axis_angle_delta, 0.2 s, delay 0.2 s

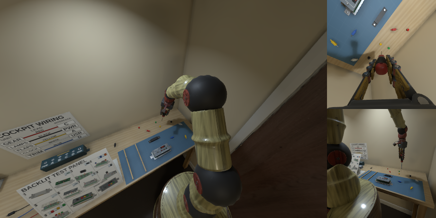R 630 -129 1088, 30 2 -95, 67 71 22, 31. Base. Camera 51 155 1779, 64 -30 -71, -43 -90 0

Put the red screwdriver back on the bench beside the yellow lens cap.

position: 6.9 -2.2 -1.2; rotation: -0.34 -0.16 0.92 42.4; gripper: 2.2
base: 0.0 0.0 0.0
